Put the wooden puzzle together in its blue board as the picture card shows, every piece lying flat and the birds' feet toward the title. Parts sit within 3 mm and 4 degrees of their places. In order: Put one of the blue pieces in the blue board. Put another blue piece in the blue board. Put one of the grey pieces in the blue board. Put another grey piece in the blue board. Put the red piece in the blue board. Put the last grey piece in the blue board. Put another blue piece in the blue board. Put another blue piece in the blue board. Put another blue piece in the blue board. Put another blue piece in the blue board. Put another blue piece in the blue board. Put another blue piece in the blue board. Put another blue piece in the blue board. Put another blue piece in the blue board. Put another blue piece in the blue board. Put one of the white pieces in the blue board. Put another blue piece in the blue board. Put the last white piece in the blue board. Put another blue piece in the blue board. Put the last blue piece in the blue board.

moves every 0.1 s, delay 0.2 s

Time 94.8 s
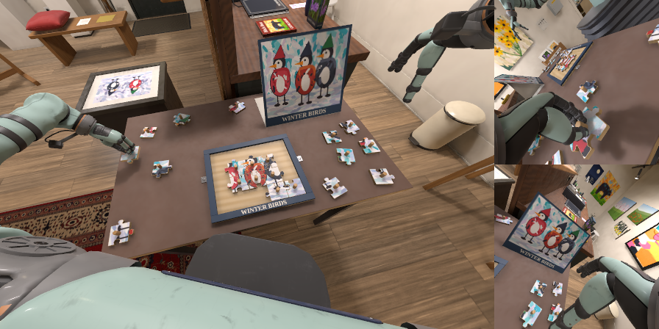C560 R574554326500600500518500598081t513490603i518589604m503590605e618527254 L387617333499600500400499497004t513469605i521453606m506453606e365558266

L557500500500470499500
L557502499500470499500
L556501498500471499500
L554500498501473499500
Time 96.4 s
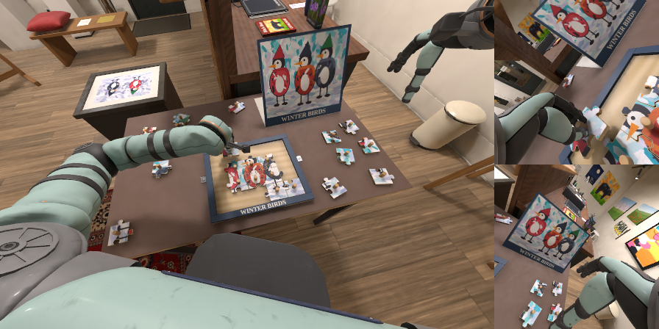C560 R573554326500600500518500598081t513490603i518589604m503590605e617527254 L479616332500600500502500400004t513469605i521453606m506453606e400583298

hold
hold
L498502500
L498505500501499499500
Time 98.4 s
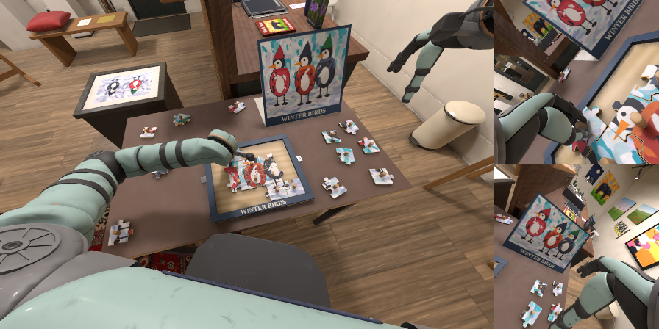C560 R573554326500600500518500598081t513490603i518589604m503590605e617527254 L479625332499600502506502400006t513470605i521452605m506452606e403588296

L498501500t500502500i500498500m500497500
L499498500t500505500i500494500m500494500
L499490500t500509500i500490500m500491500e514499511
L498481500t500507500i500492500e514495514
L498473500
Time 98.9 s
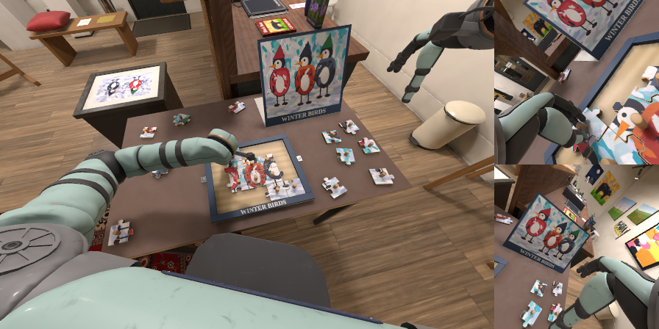C560 R573554326500600500518500598081t513490603i518589604m503590605e617527254 L479624332500600502506502400015t512474605i521447606m506447606e403588296

L498468500i499499500
L497474500
L497483500
L498492500
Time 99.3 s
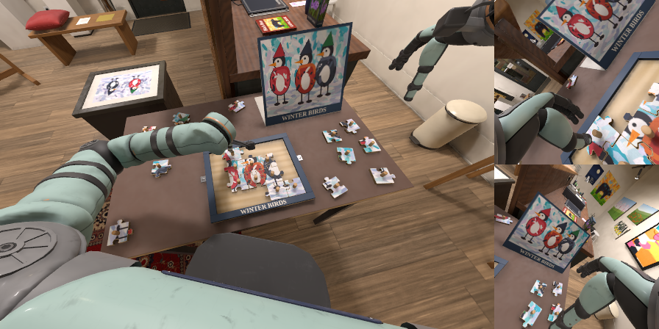C560 R573553326500600500518500598081t513490603i518589604m503590605e617527254 L479610332500600502506502400026t512480605i520441606m506441606e403583300

hold
hold
hold
hold
hold
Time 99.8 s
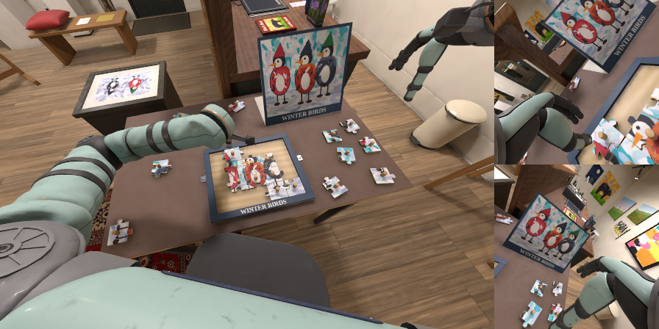C560 R573553326500600500518500598081t513490603i518589604m503590605e617527254 L479607332499600502506502400026t512480605i520441606m506441606e404580301

Le518512502
L498502501e522524496
Le524527493
hold
Le517507503
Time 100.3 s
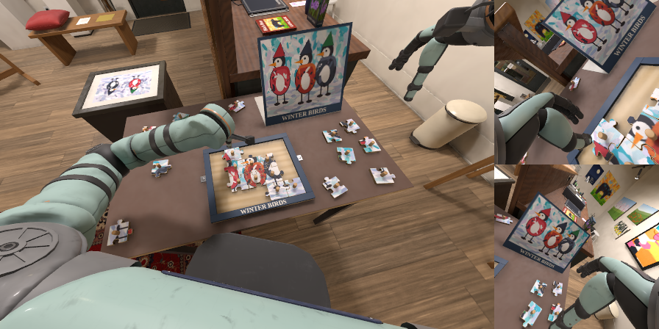C560 R573553326500600500518500598081t513490603i518589604m503590605e617527254 L479607332500600502506502400026t512480605i520441606m506441606e405586299

hold
hold
hold
L489503503500501500500
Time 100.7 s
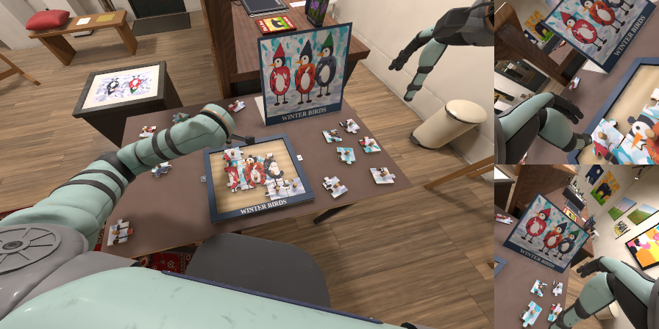C560 R573553326500600500518500598081t513490603i518589604m503590605e617527254 L479607332499600502506502400026t512480605i520441606m506441606e407590297

L478504507500503500500
L465505512499504500500
L454506516499505500500
L446507518500506499500
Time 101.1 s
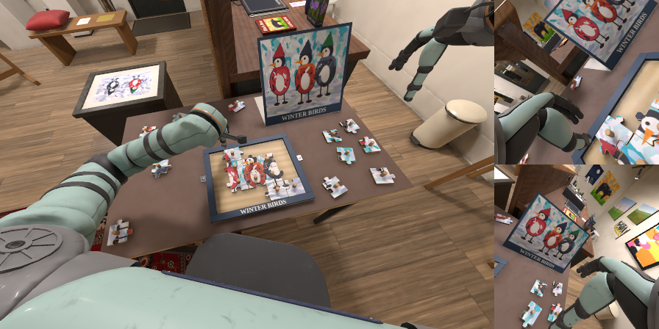C560 R573553326500600500518500598081t513490603i518589604m503590605e617527254 L473607334499600502503502400026t512480605i520441606m506441606e402590295

L442507520500507499500
L441507520499507500500
L442507520500507500500
L442507520500507500500
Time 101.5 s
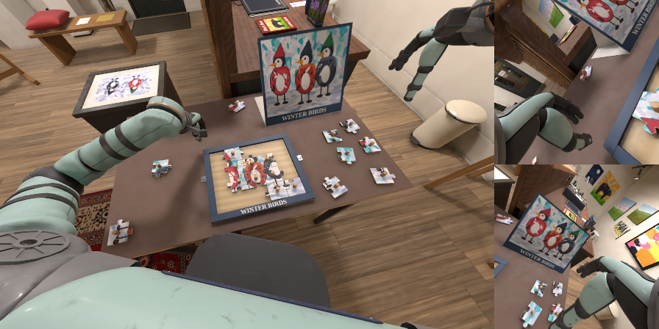C560 R573553326500600501518499598081t513490603i518589604m503590605e618527254 L450609342500600501493501400026t512480605i520441606m506441606e383584283

L442507520500507500500e486488485
L442506519500507500500e490491488
L442506519500508500500
L442507520500508500500
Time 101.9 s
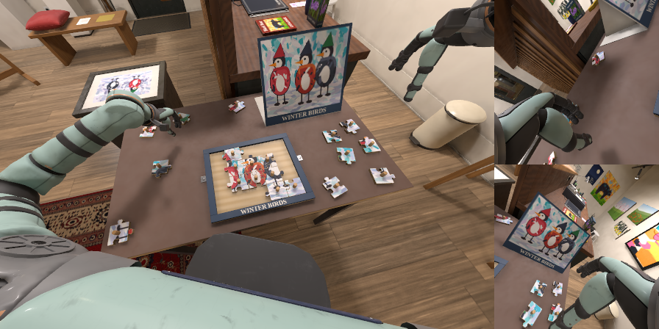C560 R573553326500600500518500598081t513490603i518589604m503590605e618527254 L425612352500600500482500402026t512480605i520441606m506441606e371576271

L443507520500507501500
L447506518500506501500
L453505516500506501500
L465504512500505501500
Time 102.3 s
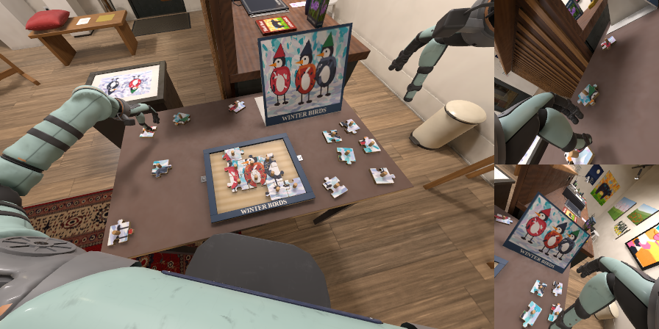C560 R573553326500600500518500598081t513490603i518589604m503590605e618527254 L400614360501600500472500404026t512480605i520441606m506441606e369572268

L478503507500503501500
L489502503
L495502501
hold
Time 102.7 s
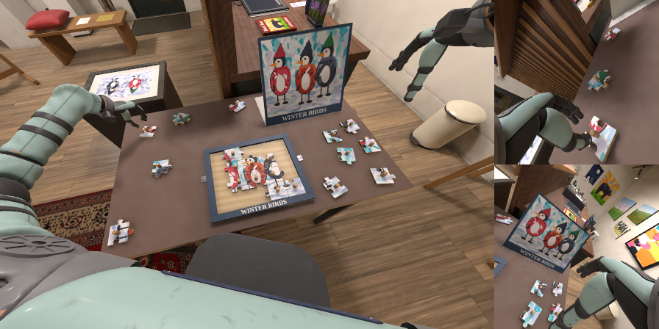C560 R573553326500600500518500598081t513490603i518589604m503590605e618527253 L387615365501600500466500406026t512480605i520441606m506441606e370573271

hold
L499515501
L499529501
L498528501
L498520500
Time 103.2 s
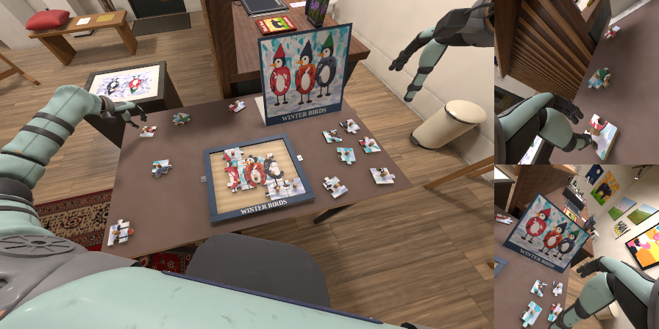C560 R573553326500600500518500598081t513490603i518589604m503590605e618527254 L387618365500600500466500406026t512480605i520441606m506441606e371574271

L498511500
hold
hold
hold
